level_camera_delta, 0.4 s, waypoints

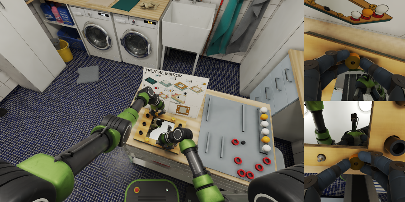R 81 924 264, 0 100 0, 98 0 -18, 12, tips 0 -14 143, 12 14 145, -12 15 145. L 36 924 486, 0 100 0, 99 0 -12, 14, tips 0 16 143, 12 -16 146, -12 -15 145. Base. Head 0 57. Camera 967, 0 84 54, 100 0 0

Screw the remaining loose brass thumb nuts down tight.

R500499500500515501488t500532480i500476487m500473486 L500499502500483500507t500503500i500496500m500495500 B500500500
